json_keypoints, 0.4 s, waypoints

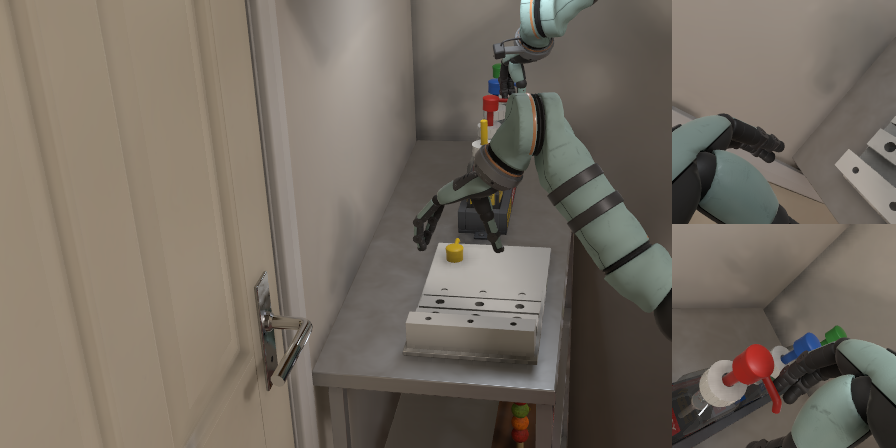R 551 -231 202, 0 0 -100, 57 -82 0, 42, tips 12 12 105, 20 66 106, 5 67 106. L 491 293 190, 0 1 -100, -100 -9 0, 81, tips 13 10 103, 18 -89 104, 3 -89 105. Base. Camera 121 1466 828, 38 -81 -44, -92 -39 -7
{"right": {"points": [550.6, -231.0, 321.7, 533.3, -205.0, 201.7, 568.6, -256.2, 201.7], "thumb": [12.2, 11.8, 104.6], "index": [20.0, 66.4, 105.8], "middle": [5.0, 66.7, 105.8]}, "left": {"points": [491.0, 291.9, 310.3, 440.5, 288.2, 190.5, 540.7, 296.9, 190.1], "thumb": [12.8, 10.3, 103.3], "index": [17.8, -89.0, 104.3], "middle": [3.4, -89.5, 105.3]}, "base": [0.0, 0.0, 0.000]}

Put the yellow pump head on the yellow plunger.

{"right": {"points": [553.2, -234.3, 348.9, 535.8, -207.8, 229.0, 571.4, -259.5, 228.8], "thumb": [12.4, 11.5, 104.6], "index": [20.0, 66.6, 105.8]}, "left": {"points": [490.7, 292.2, 310.3, 440.2, 288.3, 190.4, 540.4, 297.0, 190.2]}}
